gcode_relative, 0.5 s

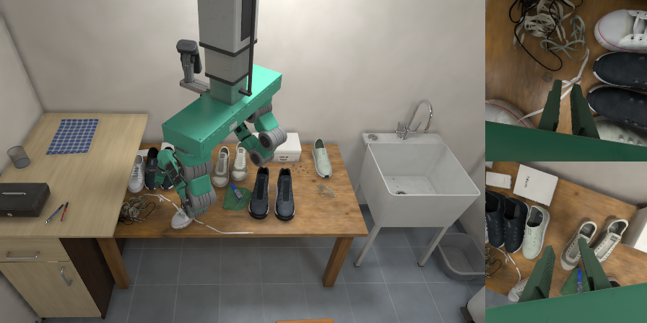R 335 -332 1120, 32 -13 -94, -36 -93 0, 39. L 439 90 889, 29 21 -93, 54 -84 -2, 16. Base. Camera -682 993 2363, 38 -63 -68, -84 -54 3

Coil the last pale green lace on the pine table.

T2 G91 G1 X23.5 Y16.4 Z-33.5 A-0.4 B-0.4 C19.6 S16.1
